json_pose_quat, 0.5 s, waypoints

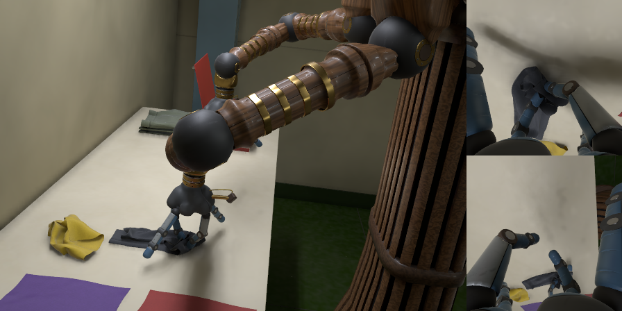R 480 -289 179, 0 1 -100, -44 90 0, 35, tips 0 -27 179, 143 0 160, 0 27 179, -143 0 161. L 516 66 25, 4 -3 -100, -83 55 -6, 9, tips 0 14 180, 146 0 158, 0 -14 176, -146 0 157. Base. Camera 330 1268 739, 6 -94 -35, -99 -10 9
{"right": {"position": [0.480, -0.289, 0.179], "rotation": [0.001, -0.224, 0.975, 0.003], "gripper": 0.035, "thumb": [0.000, -0.027, 0.179], "index": [0.143, 0.000, 0.160], "middle": [0.000, 0.027, 0.179], "ring": [-0.143, 0.000, 0.161]}, "left": {"position": [0.516, 0.066, 0.025], "rotation": [0.012, -0.472, 0.881, -0.025], "gripper": 0.009, "thumb": [0.000, 0.014, 0.180], "index": [0.146, 0.000, 0.158], "middle": [0.000, -0.014, 0.176], "ring": [-0.146, 0.000, 0.157]}, "base": [0.000, 0.000, 0.000]}

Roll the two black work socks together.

{"right": {"position": [0.481, -0.289, 0.179], "index": [0.147, 0.000, 0.157], "ring": [-0.146, 0.000, 0.157]}, "left": {"position": [0.519, 0.065, 0.023], "rotation": [0.012, -0.472, 0.881, -0.023], "gripper": 0.000, "thumb": [0.000, -0.003, 0.172], "index": [0.142, 0.000, 0.162], "middle": [0.000, 0.000, 0.169], "ring": [-0.142, 0.000, 0.160]}}
